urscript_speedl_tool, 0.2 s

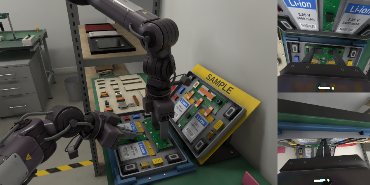R -27 376 434, 67 59 45, -55 -1 83, 2. L 62 376 464, 5 100 3, 28 2 -96, 63. Base. Camera 399, 0 47 88, 100 0 0

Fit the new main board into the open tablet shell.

speedl(in_tool([0.000, 0.000, 0.000, 0.00, 0.00, 0.00]), a=5) # right
rq_move(241) # right
speedl(in_tool([-0.004, 0.000, 0.012, 0.05, 0.10, 0.00]), a=5) # left
rq_move(134) # left
set_base([0.000, 0.000, 0.00])
